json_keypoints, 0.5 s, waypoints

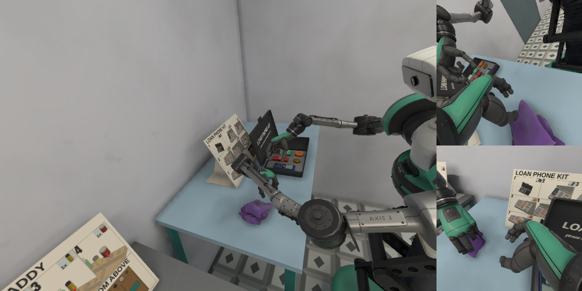R 527 -166 158, 0 57 -82, 100 0 0, 40, tips 15 19 124, 24 74 125, 7 74 125, -10 40 66, -22 39 60. L 527 -5 86, -2 -3 -100, 52 85 -4, 39, tips 15 -20 125, 24 -74 125, 6 -73 125, -10 -40 66, -21 -39 60. Base. Camera 346 658 669, 45 -77 -44, -89 -44 -15
{"right": {"points": [527.5, -234.7, 256.7, 497.0, -166.0, 158.5, 557.1, -165.8, 158.4], "thumb": [15.2, 19.2, 124.1], "index": [23.8, 74.1, 124.9], "middle": [6.5, 74.4, 125.0], "ring": [-9.8, 40.2, 65.8], "little": [-21.6, 38.9, 59.8]}, "left": {"points": [530.3, -2.0, 205.8, 542.8, 19.5, 84.8, 512.1, -30.5, 87.0], "thumb": [14.9, -19.8, 124.7], "index": [24.0, -73.7, 125.1], "middle": [6.5, -73.4, 125.4], "ring": [-9.6, -40.1, 65.7], "little": [-20.9, -39.3, 59.8]}, "base": [0.0, 0.0, 0.000]}

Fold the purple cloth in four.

{"right": {"points": [527.3, -234.6, 257.1, 497.0, -165.8, 158.8, 556.9, -165.6, 158.7], "thumb": [14.9, 18.9, 124.1], "index": [24.4, 74.4, 125.4], "middle": [6.5, 74.5, 124.9], "ring": [-9.9, 40.4, 65.8], "little": [-21.5, 38.8, 60.0]}, "left": {"points": [529.0, -3.4, 198.7, 541.9, 18.4, 77.8, 510.7, -31.2, 79.8], "thumb": [14.9, -21.4, 124.2], "index": [24.2, -73.0, 125.3], "middle": [6.4, -73.5, 125.4], "ring": [-9.6, -40.0, 65.2], "little": [-20.6, -39.3, 59.8]}, "base": [0.2, 0.5, -0.001]}
